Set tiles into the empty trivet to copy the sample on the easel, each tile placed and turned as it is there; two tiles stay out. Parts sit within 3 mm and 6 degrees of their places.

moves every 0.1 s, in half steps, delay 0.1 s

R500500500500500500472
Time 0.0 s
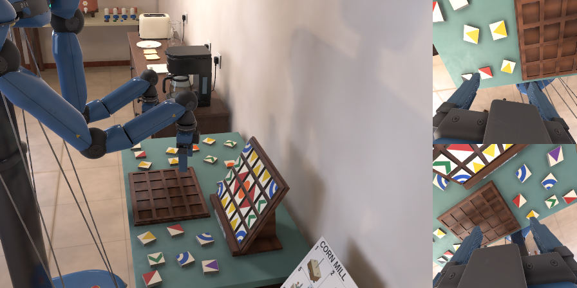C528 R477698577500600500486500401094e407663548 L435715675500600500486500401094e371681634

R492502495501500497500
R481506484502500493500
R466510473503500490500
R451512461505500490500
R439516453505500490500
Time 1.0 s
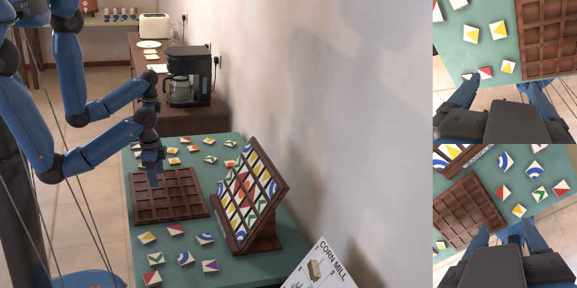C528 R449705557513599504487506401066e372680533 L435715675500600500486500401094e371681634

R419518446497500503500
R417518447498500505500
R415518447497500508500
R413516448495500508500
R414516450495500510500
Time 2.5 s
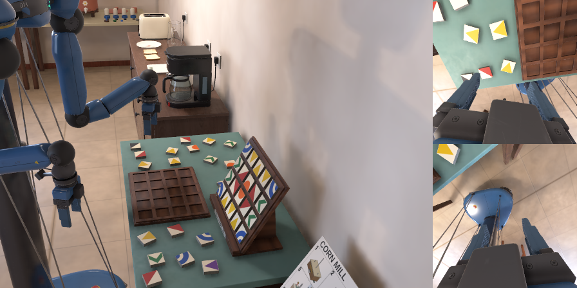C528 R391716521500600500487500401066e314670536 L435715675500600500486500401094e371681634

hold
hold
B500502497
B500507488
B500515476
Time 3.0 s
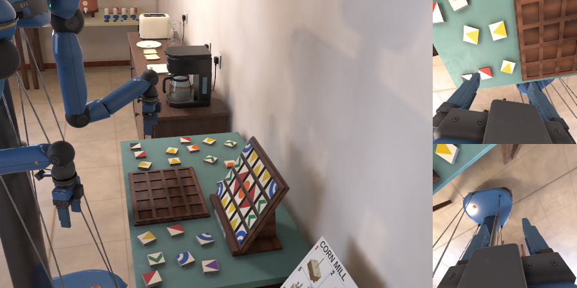C528 R390716521500600500485500401066e313670538 L437715674500600501485501401094e372681635

B500522464
B501528454
B501534445
R501498504 B501539437
B502542430
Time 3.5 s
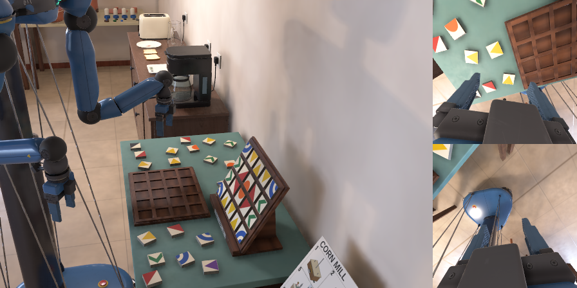C528 R381716530500600500467500406066e308670560 L455715672500600500467500406094e384681645

B503544426
B503545424
L502500499 B502545424
B502545426
B502542431
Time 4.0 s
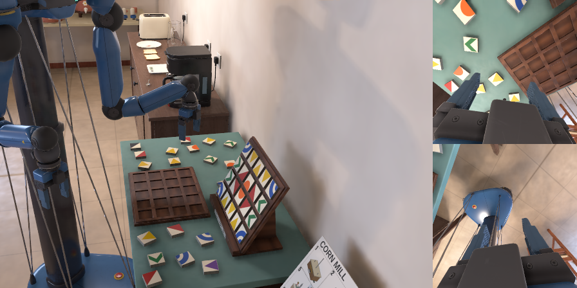C528 R371716548500600500439500421066e310670596 L485715660500600500439500421094e406681655

B502539436
B501534443
B501529452
B500522463
B500515475
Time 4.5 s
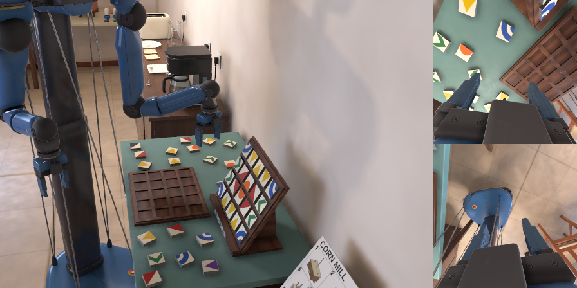C528 R367716559500600500426500432066e317670619 L499716649500600500426500433094e423681658

B500508487
hold
hold
hold
hold
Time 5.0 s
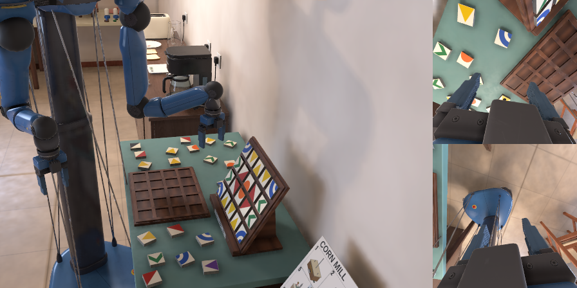C528 R366716560500600500425500434066e318670622 L501715647500600500424500434094e425681658

hold
hold
R500504500 L500504500
R500516500e500518500 L500516500e500518500
R498534501e500536500 L498532501e500536500
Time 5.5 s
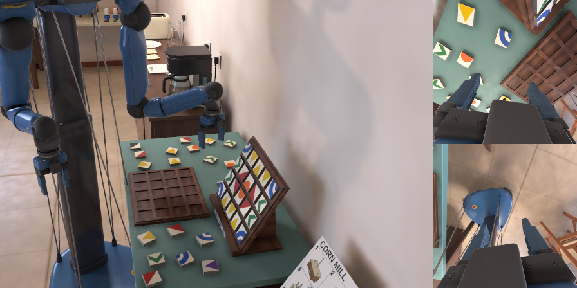C528 R367718560500600500425500434066e318671622 L501717647500600500425500434094e425683658

R500546500e500544500 L499544498e500544500
R500550500e500542500 L500550500e498542501
R500548500e500540500 L500550500e498542501
R500542500e500540500 L500544500e500540500
R500528500e502540499 L500530500e504540499
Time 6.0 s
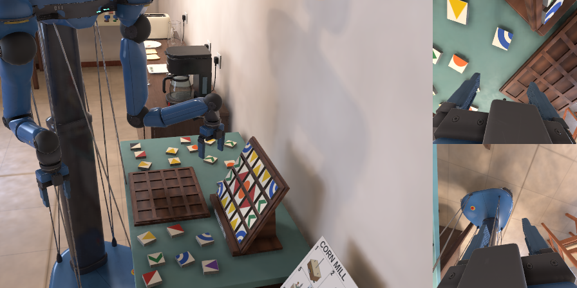C528 R367732560500600500425500434066e318683622 L501731647500600500425500434094e425694658

R500512500e501528497 Le504526499
hold
hold
hold
hold
L510512494500504500472
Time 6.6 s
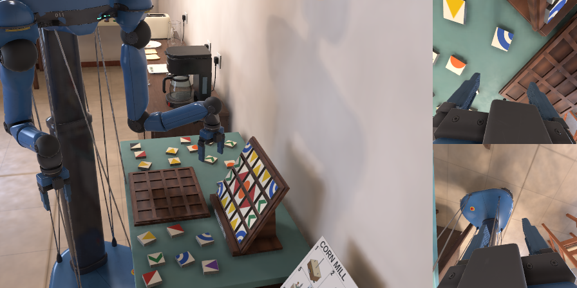C528 R367732560500600500425500434066e318686622 L501732647500600500425500434094e425698658

L525526486500508500500
L538540477500512500500
L549550470500516500500
L550558470500518500500
L545558472500516500500
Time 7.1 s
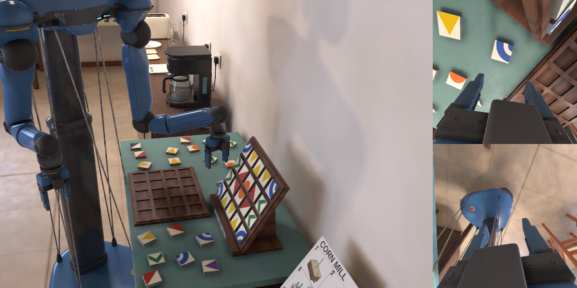C528 R367732560500600500425500434066e318686622 L510742641500600500418500443067e434697657

L533546481499510498500
L521532488499506498500
L509516495
hold
hold
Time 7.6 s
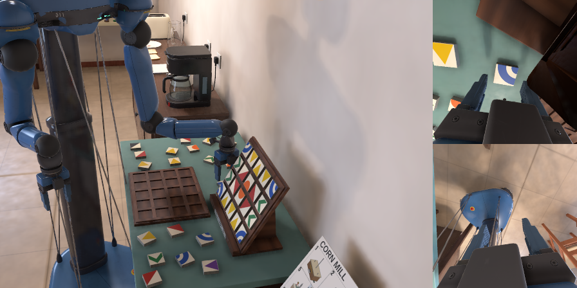C528 R367732560500600500425500434066e318686622 L517751637500600500414500449066e439697655

hold
L500516500498502501500
L499532498
L499536498
L499532498
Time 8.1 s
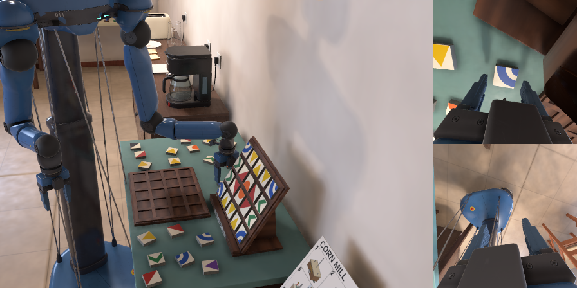C528 R367732560500600500425500434066e318686622 L516756637500600500413500450066e439697655

L500522500
L500514500
hold
hold
L500500500500500500478
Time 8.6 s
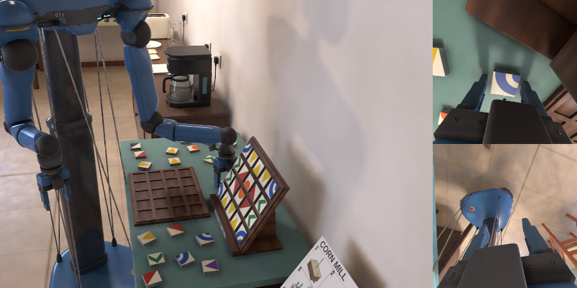C528 R367732560500600500425500434066e318686622 L516760637500600500414500450066e439697655

hold
hold
hold
hold
hold
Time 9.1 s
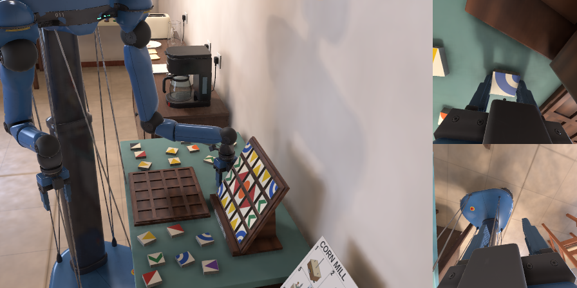C528 R367732560500600500425500434066e318686622 L516760637500600500414500450049e439697655

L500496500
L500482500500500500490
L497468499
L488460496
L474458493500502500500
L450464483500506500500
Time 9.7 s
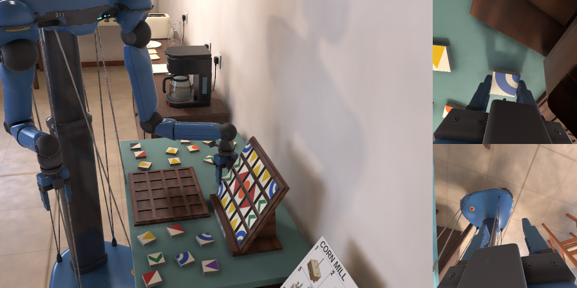C528 R367732560500600500425500434066e318686622 L515753637500600500413500450049e436697656

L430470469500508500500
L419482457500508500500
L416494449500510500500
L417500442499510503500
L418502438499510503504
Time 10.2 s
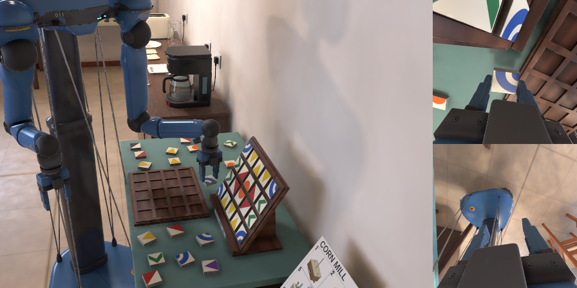C528 R367732560500600500425500434066e318686622 L494748626501600500410501457050e422698661

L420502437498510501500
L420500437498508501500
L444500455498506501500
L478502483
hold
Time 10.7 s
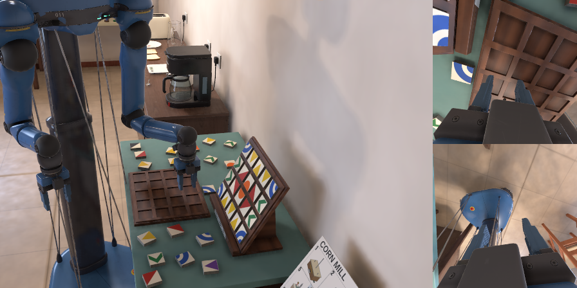C528 R367732560500600500425500434066e318686622 L476748612501600500407501464044e418697666

hold
L508500505500486500522
L515500511500470500500
L524500517501458502500
L531498520501446502500
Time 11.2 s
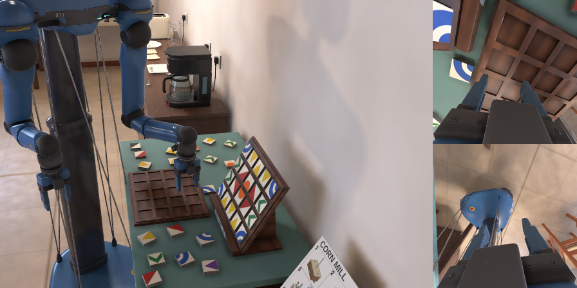C528 R367732560500600500425500434066e318686622 L479748614500600500416500446066e418697665

L535500523500438500500
L537500524502436499500
L539500523502436499500
L537500524500436500500
L535502525500436500500
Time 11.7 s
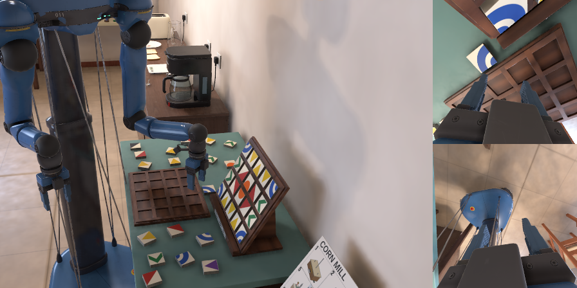C528 R367732560500600500425500434066e318686622 L489748620499600500462499407066e421698661

L537502524501436497500
L535508523502438499500
L532512522500442500500
L525510516500456500500
L517508511502470499500
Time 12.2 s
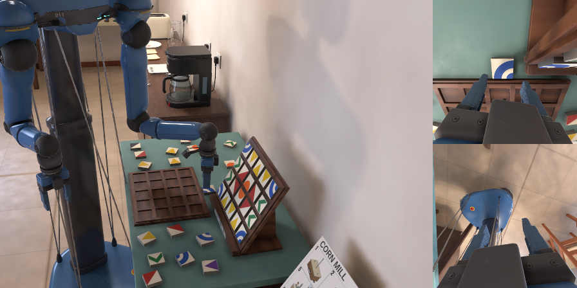C528 R367732560500600500425500434066e318686622 L498750626500600500516500401066e426698659

L508504505502484499500
L503500501
hold
hold
L500516500499500498492
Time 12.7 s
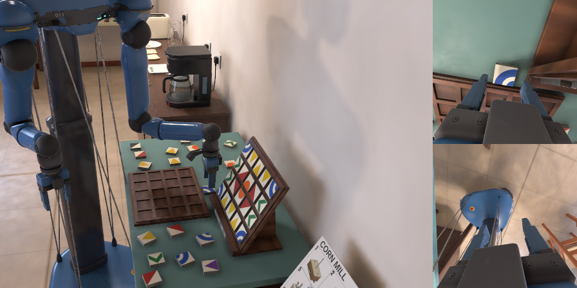C528 R367732560500600500425500434066e318686622 L500751627500600500523500403066e426698658

L500532500
L498536501
L500530500500502500500
L500522500
L500514500
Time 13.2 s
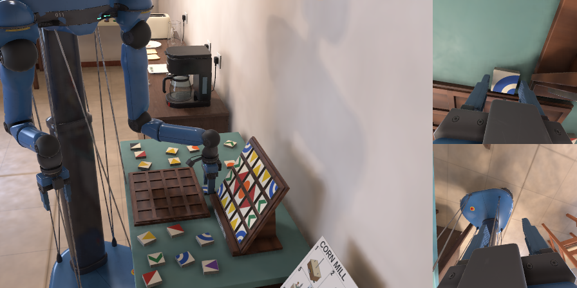C528 R367732560500600500425500434066e318686622 L500759627500600500523500403058e426698658

hold
hold
L500500500500500500486
hold
hold
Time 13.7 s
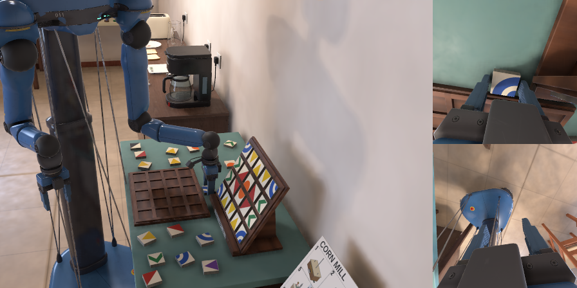C528 R367732560500600500425500434066e318686622 L499760627500600500522500403050e426698658

hold
L500496500
L500482500
L497468499500500500490
L489460494
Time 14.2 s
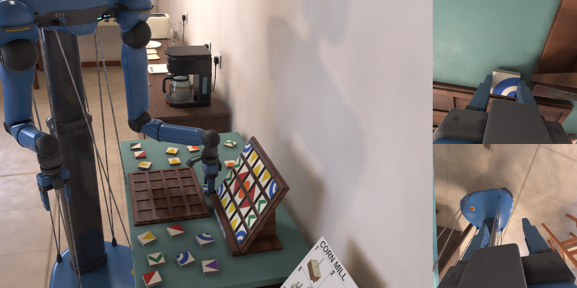C528 R367732560500600500425500434066e318686622 L499755627501600500523500403049e426698659

L476460483
L457464467
L439472453
L424482444
L416492438
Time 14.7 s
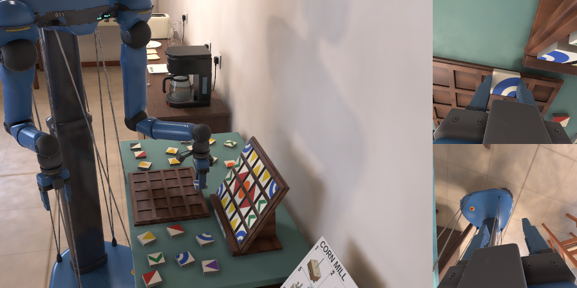C528 R367732560500600500425500434066e318686622 L486748617501600501523500403049e420697662

L414498435
L414500435
L415500436
L415502436
L415502436
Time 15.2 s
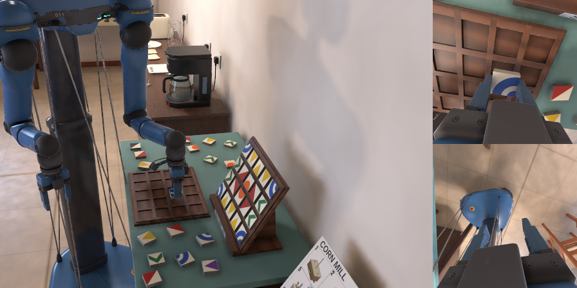C528 R367732560500600500425500434066e318686622 L463748599501600500522500403049e421697667

L415504436
L420508437
L426510443
L442512456
L460510468
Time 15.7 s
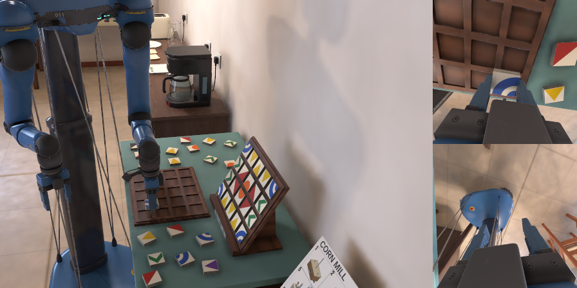C528 R367733560500600500425500434066e318686622 L441750583501600500522500403049e426698662

L478506483
hold
hold
hold
L500510500500502500500
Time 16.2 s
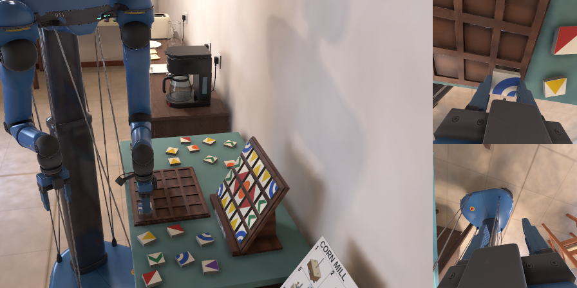C528 R367732560500600500425500434066e318686622 L439751582500600500523500403049e426698660

L499522498
L499524498
L499518498
L500514500
L500510500
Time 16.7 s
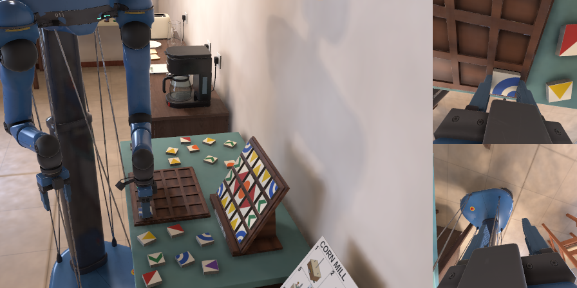C528 R367732560500600500425500434066e318686622 L439756581500600500522500402049e426698660

L500506500
L500504500500500500510
L500502500500500500506
hold
hold
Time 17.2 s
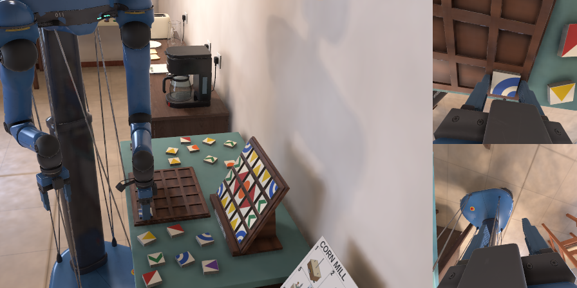C528 R367733560500600500425500434066e318686622 L439757581500600500522500402059e426698660

hold
hold
L500496500
L500484500
L501472497
L501470487500496500500
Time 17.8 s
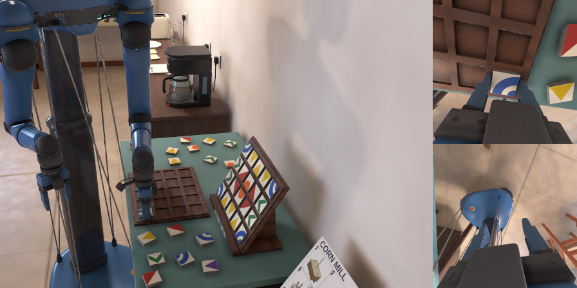C528 R367732560500600500425500434066e318686622 L439755581500600500522500402055e426698660

L504470473500490500511
L509474451500480500500
L511482435500474500500
L512488427500472500500
L513494422502470499500
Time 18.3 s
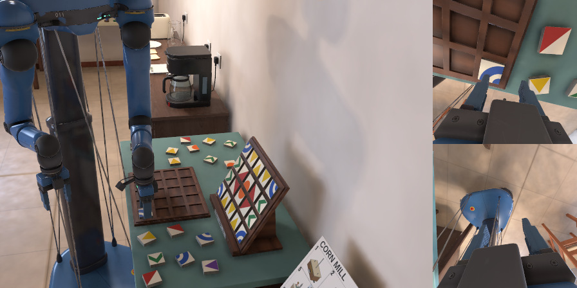C528 R367732560500600500425500434066e318686622 L442748567500600500540500408066e428697646

L513502424500470500500
L512510431500472500500
L509512447500478500500
L505510464497486499500
L504506481497492499500
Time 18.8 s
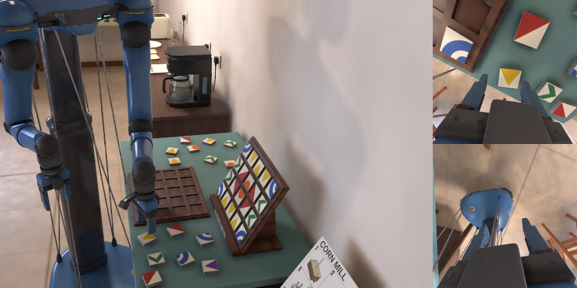C528 R367733560500600500425500434066e318686622 L445751550500600500560500420066e431693629

hold
hold
hold
L497516499
L496532500
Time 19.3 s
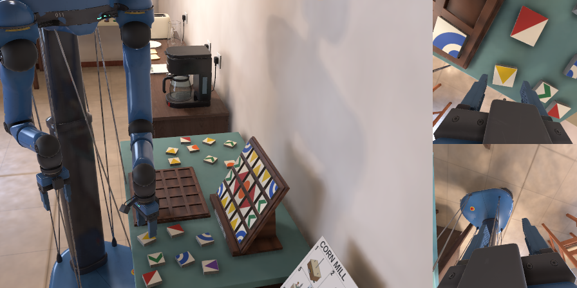C528 R367732560500600500425500434066e318686622 L445752550501600500561500421066e431693629

L497536499
L500532500
L500524500
L500514500
L500506500
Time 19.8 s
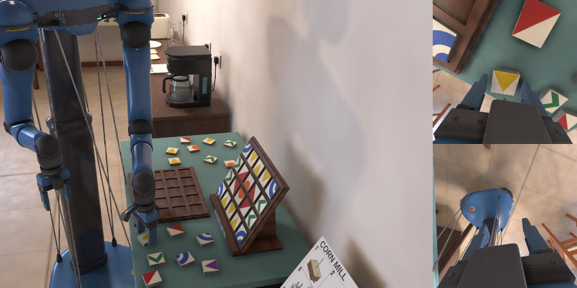C528 R367732560500600500425500434066e318686622 L444760550501600500561500421066e431692628

hold
hold
L500498500501500502478
hold
hold
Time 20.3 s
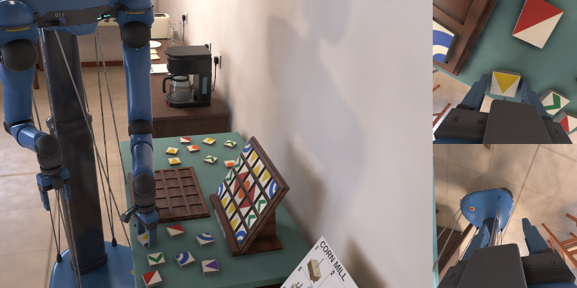C528 R367732560500600500425500434066e318686622 L444760550500600500561500421064e431692628

hold
hold
hold
L498498501
L498484501
L499468503500502500490
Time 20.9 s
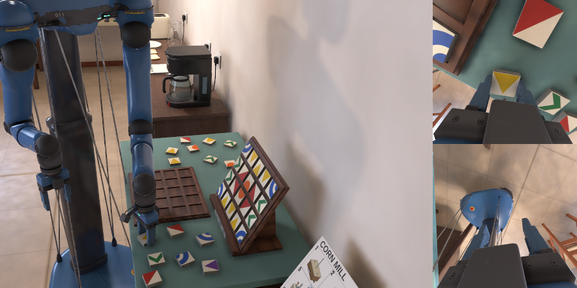C528 R367733560500600500425500434066e318686622 L444759550500600500561500421049e431692628

L499460513
L495458530500506500500
L489464556500512500500
L484472579500514500500
L480484598500518500500
